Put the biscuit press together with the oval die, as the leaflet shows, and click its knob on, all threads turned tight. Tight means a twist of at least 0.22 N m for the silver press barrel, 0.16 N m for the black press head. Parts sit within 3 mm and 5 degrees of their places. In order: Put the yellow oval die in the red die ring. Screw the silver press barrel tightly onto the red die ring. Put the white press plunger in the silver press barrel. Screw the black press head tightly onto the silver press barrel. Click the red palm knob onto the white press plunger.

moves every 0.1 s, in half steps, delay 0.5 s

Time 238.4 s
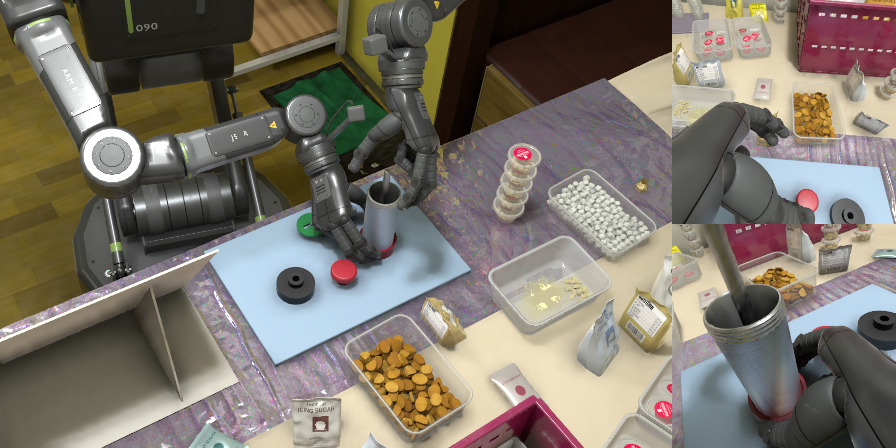C550 R529782474570569483478499403055t515512624i524582625m508582625r490543556l478542551e427752482 L525737460459583462420487558077t515499624i524407626m506408625r490460566l478461559e569691553

L435576483526482479500e402512390
L435574483526484479500e394526397
L445570486524486478500
L465558492520488484500
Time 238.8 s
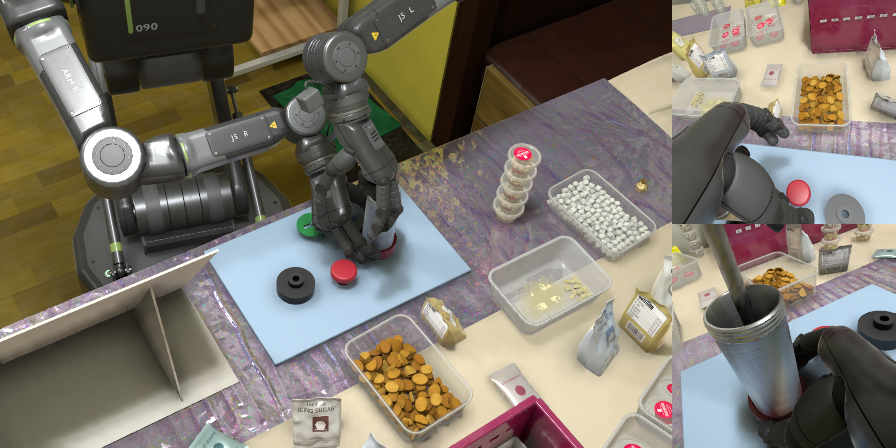C550 R529782474570569483478499403055t515512624i524582625m508582625r490543556l478542551e427752482 L511750453479595477411490544077t515499624i524407626m506407625r490460566l478461560e554684528

L482538496513492489500
L494516499
hold
hold
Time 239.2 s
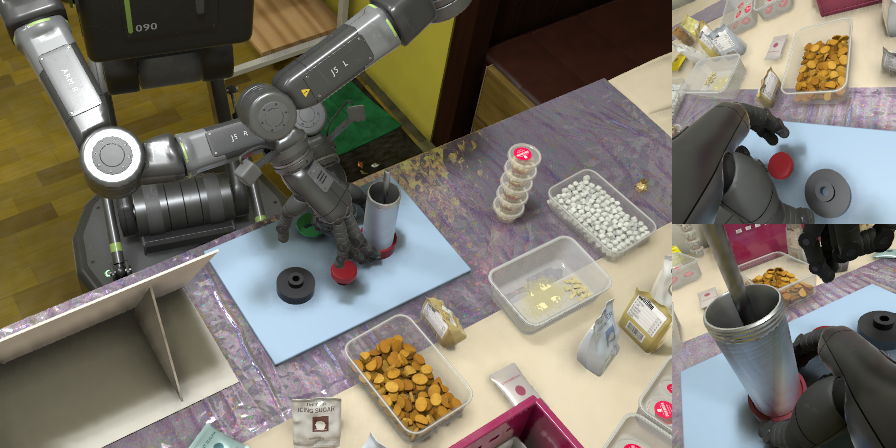C550 R529782474570569483478499403055t515512624i524582625m508582625r490543556l478542551e427752482 L500766450495600494405497532077t515499624i524407626m506407625r490460566l478461560e534688507

hold
L498516500t500496501i500501500m500503500
L498536500i500503500m500504500
L500544500t500497500m500503500
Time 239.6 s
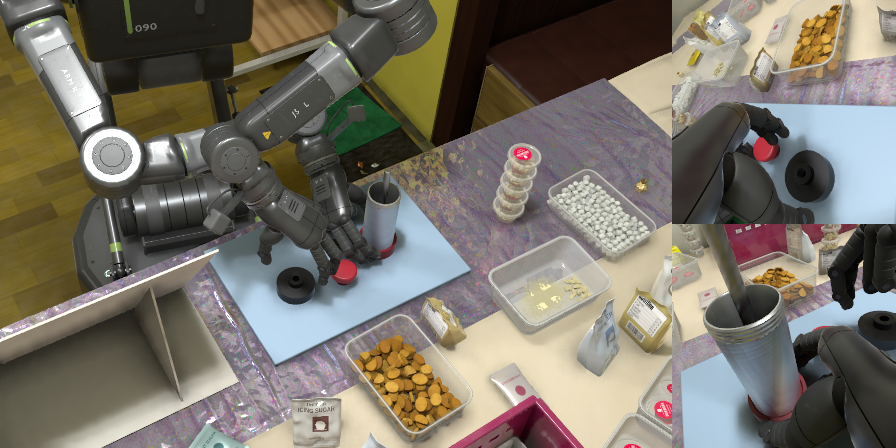C550 R529782474570569483478499403055t515512624i524582625m508582625r490543556l478542551e427752482 L498771450500600500404500528077t515499624i524407626m506407625r490460566l478461560e529691503

L498534500i500499500l501500500
L498526502t501488499i500504500m500506499r500499498l501500498e503530494
L498520502t500498500i500500499m500502500r500499500l501500500e506532497
L500512502500498500500t500502500i500501499m500499500
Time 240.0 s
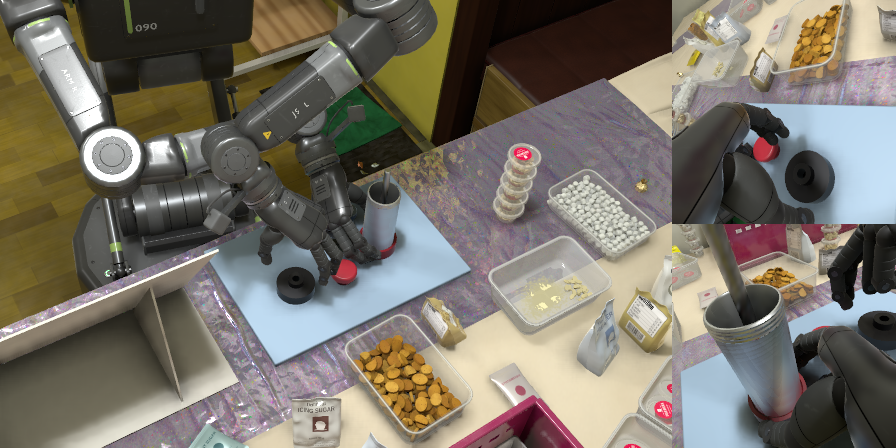C550 R529782474570569483478499403055t515512624i524582625m508582625r490543556l478542551e427752482 L498775450500600500404500528073t515497625i524408626m506409625r490460566l478461560e529694502

Li500499500r500500501l500500501
hold
hold
hold
